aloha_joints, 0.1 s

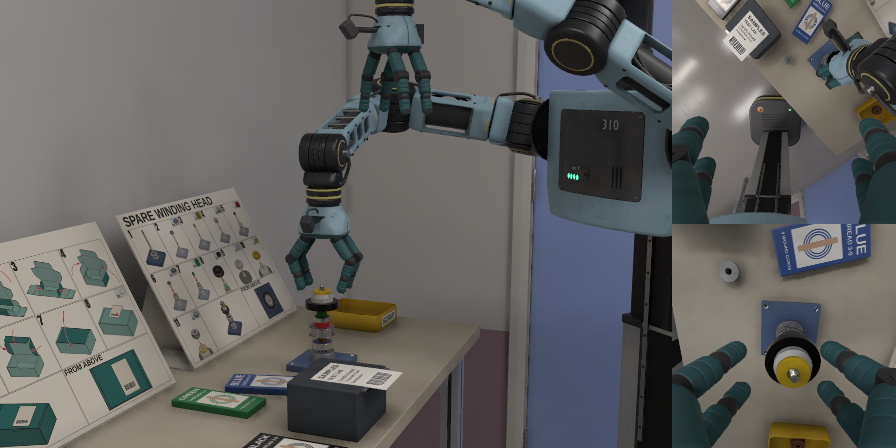R joints 104 39 -114 87 -78 75 -92, 530 -205 156, 0 0 -100, 72 -70 0, 56, tips 19 -36 131, 19 36 131, -19 36 131, -19 -36 131. L joints 129 -16 -103 31 -49 110 -40, 470 -73 458, 0 0 -100, 0 -100 0, 112, tips 19 66 131, 19 -66 131, -19 -66 131, -19 66 131. Torso joints 776. Base. Camera 1129 1090 498, -43 -89 -17, -90 43 -1
[2.258, -0.288, -1.803, 0.545, -0.859, 1.914, -0.690, 1.00, 0.019, 0.066, 0.131, 0.019, -0.066, 0.131, -0.019, -0.066, 0.131, -0.019, 0.066, 0.131, 1.818, 0.682, -1.997, 1.520, -1.362, 1.314, -1.597, 0.50, 0.019, -0.036, 0.131, 0.019, 0.036, 0.131, -0.019, 0.036, 0.131, -0.019, -0.036, 0.131, 0.776, 0.000, 0.000, 0.000]

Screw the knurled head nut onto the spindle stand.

[2.256, -0.291, -1.804, 0.538, -0.860, 1.916, -0.694, 1.00, 0.019, 0.066, 0.131, 0.019, -0.066, 0.131, -0.019, -0.066, 0.131, -0.019, 0.066, 0.131, 1.782, 0.557, -1.961, 1.480, -1.361, 1.313, -1.699, 0.50, 0.019, -0.036, 0.131, 0.019, 0.036, 0.131, -0.019, 0.036, 0.131, -0.019, -0.037, 0.131, 0.776, 0.000, 0.000, 0.000]
